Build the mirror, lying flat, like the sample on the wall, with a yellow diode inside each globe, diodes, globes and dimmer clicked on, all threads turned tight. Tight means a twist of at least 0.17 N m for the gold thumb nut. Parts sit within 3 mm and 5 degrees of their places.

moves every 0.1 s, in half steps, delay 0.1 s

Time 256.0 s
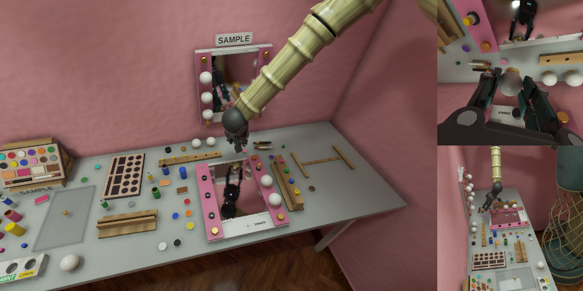C546 R521649403517585550405500532044e586504374

R542500441499576498500
R542500443499576498500
R540504448499574498500
R537508455499568498500
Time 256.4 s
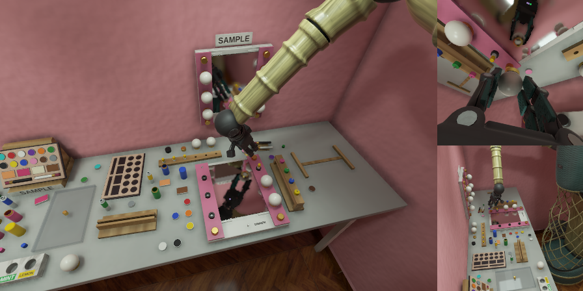C546 R530649391541585533437500578044e584508374

R532514466500550500500
R528520480500530500500
R523524492
R518522499
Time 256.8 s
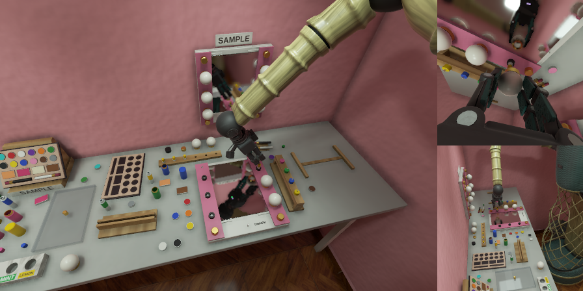C546 R537653385550585519464500593044e587512375

R513518501
R506512500
R504506501
hold
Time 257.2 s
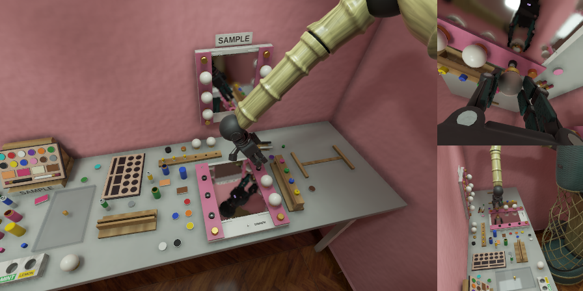C546 R540656385550585519464500593044e588515376

R500500500
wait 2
R506504498
R510512497
R508520498
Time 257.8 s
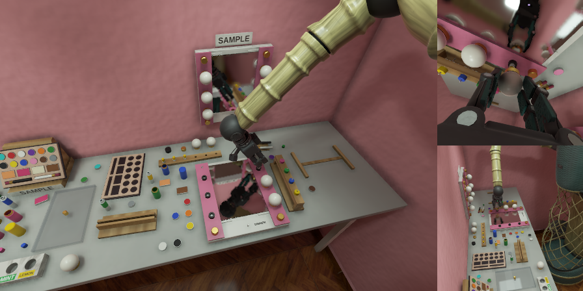C546 R540657385550585519464500593044e588515376

R504524499
R500524500
R500520500500502500500
R500516500500510500500
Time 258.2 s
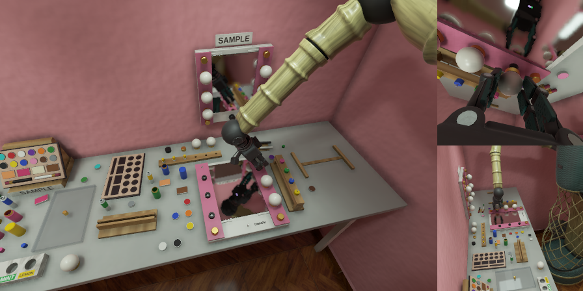C546 R541662385550585519464501593044e587518377

R498514501500518500500
R499514502500522500500
R501514502500522500500
R500514500500514500500
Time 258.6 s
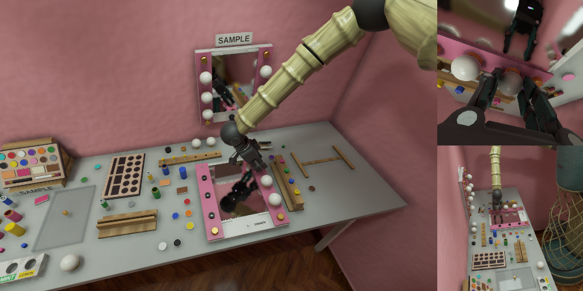C546 R541665385552585513475501597044e587522377

R499518498
R500524500
R502528499499500502500
R502526499
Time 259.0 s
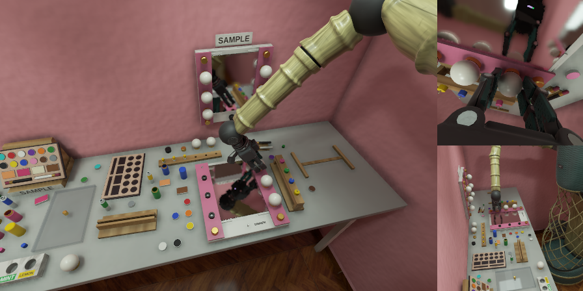C546 R541666385554584510482500598043e586524377

R502526499
hold
hold
R502510499
R502498499e523496502
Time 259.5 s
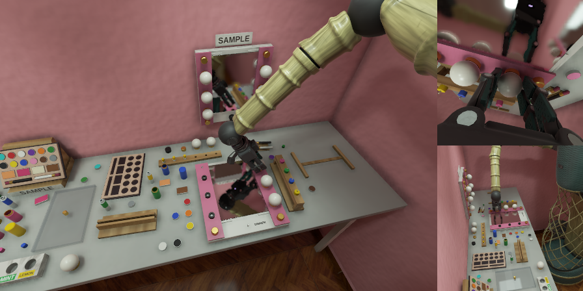C546 R541666385554584510482500598043e585525377

R502496499
hold
hold
R500496500500500500513
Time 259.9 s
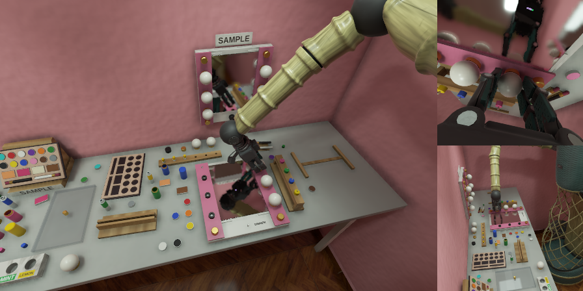C546 R541666385552585509482500598043e588524377

hold
hold
hold
hold
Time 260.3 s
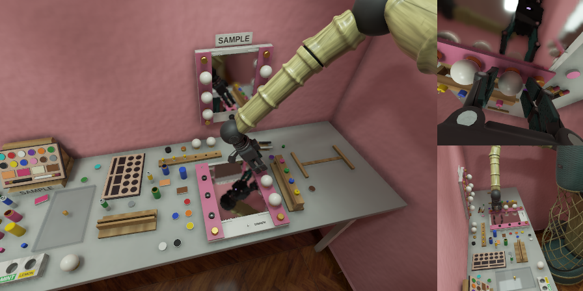C546 R541666385552585509482500598057e588524377

hold
R499470498
R499440498
R498432501
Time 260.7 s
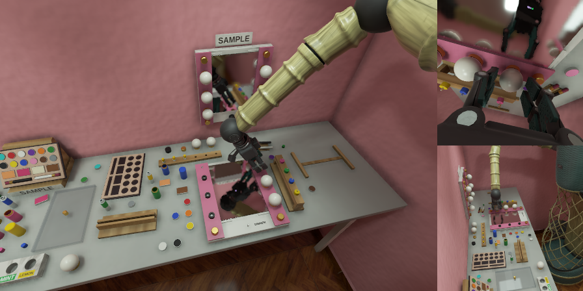C546 R541662386552585509482500598057e589522377

R499446498
R499466498
R500482500
R501492502
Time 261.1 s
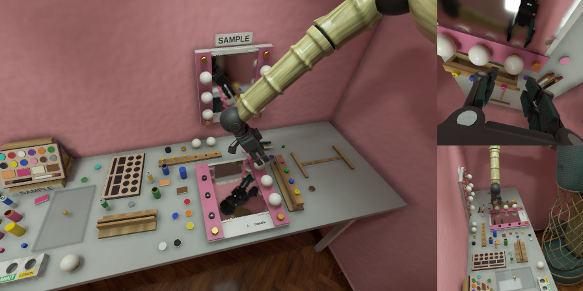C546 R541651385552585510482500598056e592514376

R500496500
hold
hold
hold
B500500504
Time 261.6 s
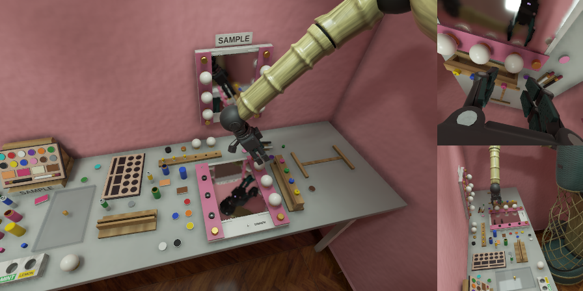C546 R541651385552585509482500598057e593513376

B500500515
B500500530
R494500500 B500500545
B500500558
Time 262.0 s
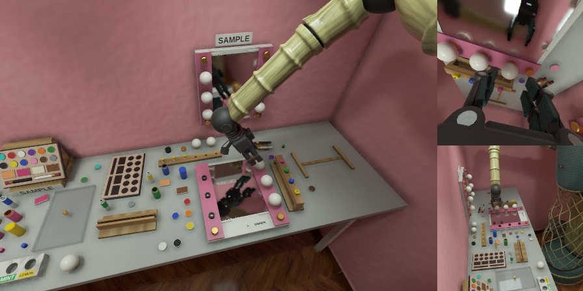C546 R531651384551585513476500597057e585513377

R495498497 B500500566
R497498497 B500500570
R498500499500498500500 B500500570
R500500500 B500500565
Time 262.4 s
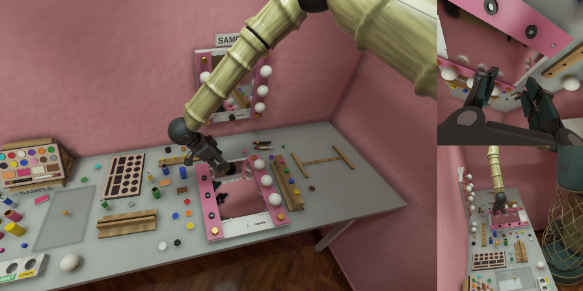C546 R495651375548585523457500590057e552513379

B500500557
B500500545
B500500531
R504500501 B500500515
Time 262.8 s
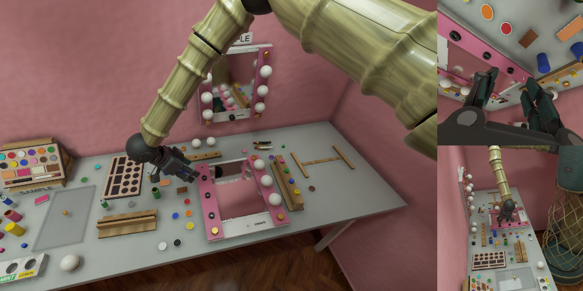C546 R469651363544585530443501582057e522513376

R507500502500502500500
hold
hold
hold
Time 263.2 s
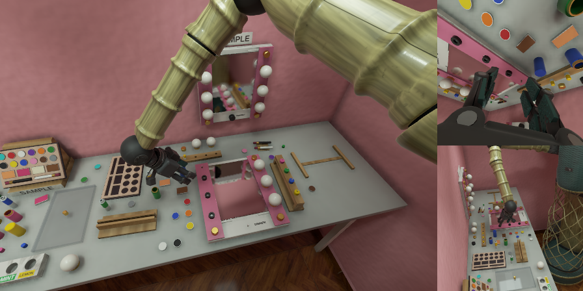C546 R468651362544585530442501582057e518513375

R493502527498504507482
R487504559494510516500
R484506587491514521500
R482508600490516525500
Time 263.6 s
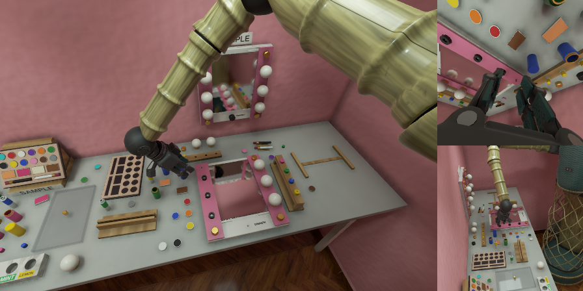C546 R466651370539588526446499584038e523514377

R478508603491516527500
R478506601491516527500
R477506604491516527500
R477506606489516528500
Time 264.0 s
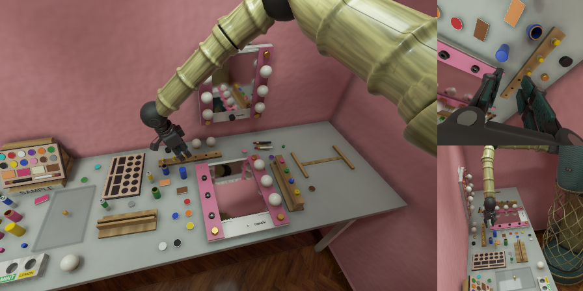C546 R462653393524596515458496590039e538518384

R479510605489516530500
R478514601491518529500
R482522579492514523500
R486530556495510518500
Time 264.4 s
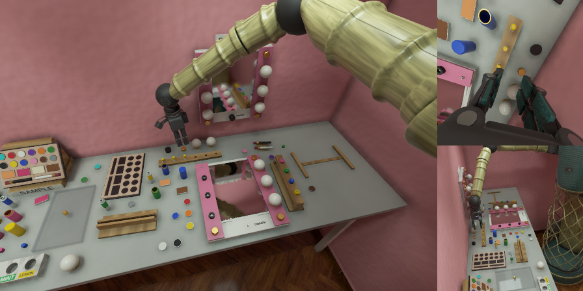C546 R457656415506600505470497595039e548527388

R491538536499506511500
R493540521
R496538507
R498498501500500500500
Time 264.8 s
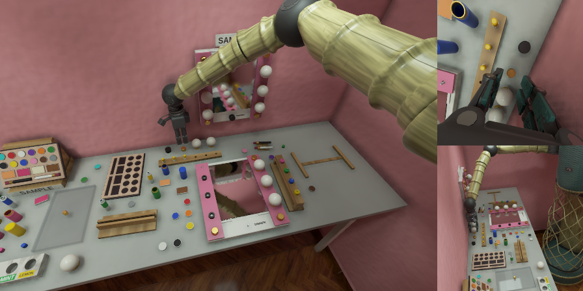C546 R456661421500600503474497596039e549534389

hold
hold
hold
hold
Re498494499
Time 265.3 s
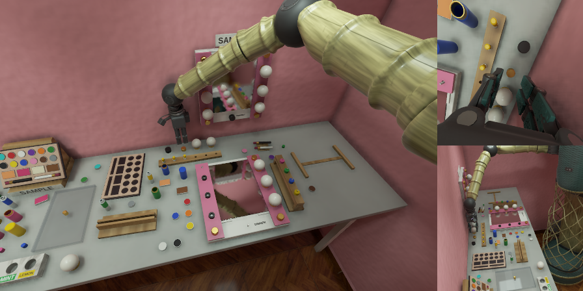C546 R456661421500600503474497596039e549534389

Re479472493
Re461456488
Re454450484
Re454458484
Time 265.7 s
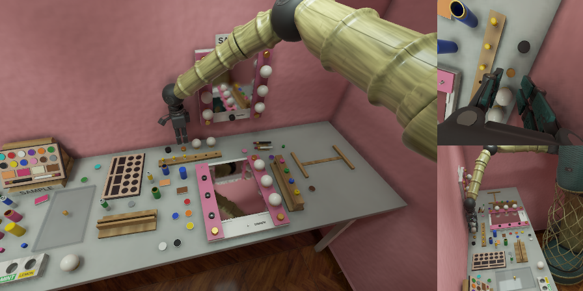C546 R456661421500600503474497596039e545529387

Re451458480
Re448458477
Re452462476
Re449466474
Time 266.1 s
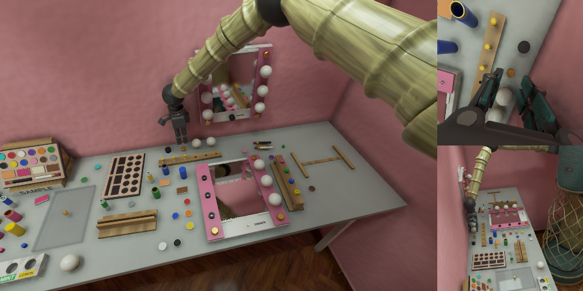C546 R456662421500600503474497596038e534520383

Re449468472
R500496500e449472472
Re451476472
Re455480473
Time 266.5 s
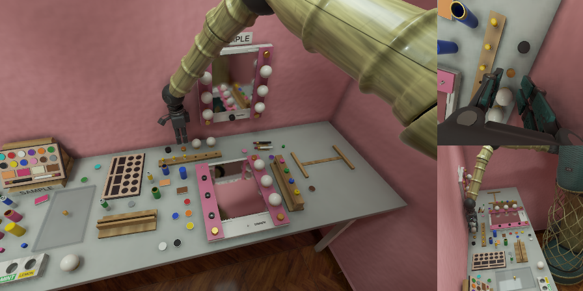C546 R456661421500600503474497596039e524513378

hold
hold
hold
R501514502
